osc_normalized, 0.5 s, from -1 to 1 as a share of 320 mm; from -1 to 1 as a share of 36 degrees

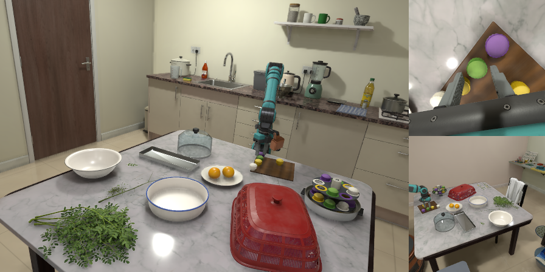R 505 165 62, 0 1 -100, -92 40 0, 48. Base. Camera 1876 662 654, -79 -51 -34, -57 82 9

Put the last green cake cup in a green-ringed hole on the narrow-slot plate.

[-0.002, 0.000, -0.063, 0.000, 0.000, 0.000, 0.12, 0.000, 0.000, 0.000]
